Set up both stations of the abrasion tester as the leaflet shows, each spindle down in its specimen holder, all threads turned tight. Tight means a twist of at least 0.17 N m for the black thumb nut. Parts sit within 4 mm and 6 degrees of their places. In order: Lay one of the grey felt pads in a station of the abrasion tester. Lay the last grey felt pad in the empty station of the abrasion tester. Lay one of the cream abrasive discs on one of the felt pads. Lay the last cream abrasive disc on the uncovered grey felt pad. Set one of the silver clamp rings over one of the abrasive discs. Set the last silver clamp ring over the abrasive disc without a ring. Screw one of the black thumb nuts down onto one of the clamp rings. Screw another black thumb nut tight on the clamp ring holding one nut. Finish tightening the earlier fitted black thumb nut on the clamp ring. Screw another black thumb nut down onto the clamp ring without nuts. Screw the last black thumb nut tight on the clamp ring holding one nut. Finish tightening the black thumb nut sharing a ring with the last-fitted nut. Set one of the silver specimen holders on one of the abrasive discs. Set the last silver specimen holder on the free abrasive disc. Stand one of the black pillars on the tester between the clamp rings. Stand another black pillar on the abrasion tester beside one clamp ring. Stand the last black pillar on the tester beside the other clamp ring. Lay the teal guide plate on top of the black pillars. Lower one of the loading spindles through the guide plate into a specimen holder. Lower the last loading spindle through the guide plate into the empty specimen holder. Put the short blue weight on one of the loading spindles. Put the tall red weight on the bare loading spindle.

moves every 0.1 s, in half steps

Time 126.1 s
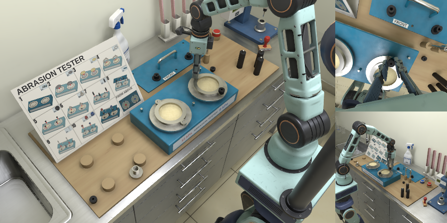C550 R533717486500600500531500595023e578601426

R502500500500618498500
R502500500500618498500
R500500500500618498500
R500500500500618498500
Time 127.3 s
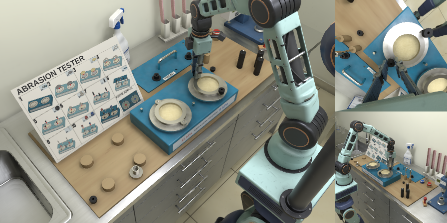C550 R533717486500600500518500402023e565602418

R500500500500618500500
R500500500502618498500
R500500500502618498500
R500500500500610498500
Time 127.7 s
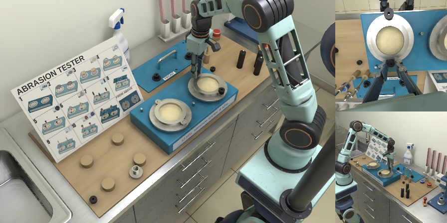C550 R533717486500600500436500423023e560603415

R500500502500570498500
hold
R500500500502504500500
hold
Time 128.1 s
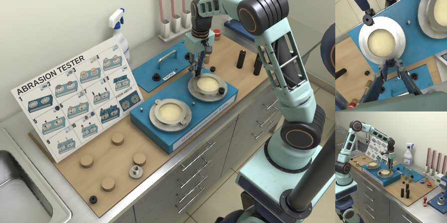C550 R533717486500600500415500447023e558604414

hold
R500500502500450500510
R500500502500402500500
R502500500500382500500
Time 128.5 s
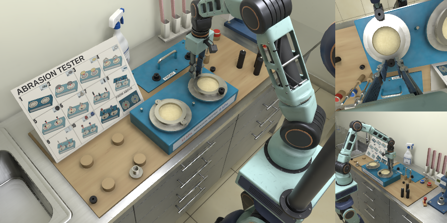C550 R533717486500600500439500421033e560603415

R500500498498382500500
R500500500498382500500
R500500502500382502500
R500500500500382502500
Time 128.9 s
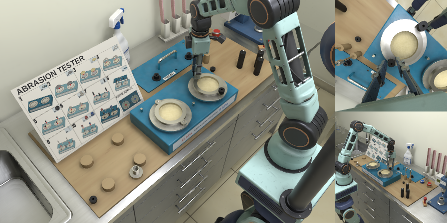C550 R533717486500600500523500403033e566602418

R500500498498382500500
R500500500498384500500
R500500500500382502500
R500500500500382502500
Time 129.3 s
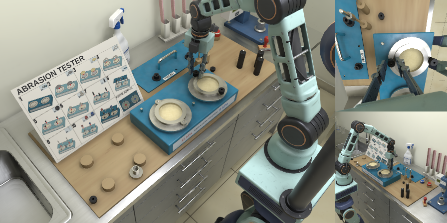C550 R533717486500600500590500456033e570601421

R500500500500382500500
R500500500498384500500
R500500500498382502500
R500500500498382502500
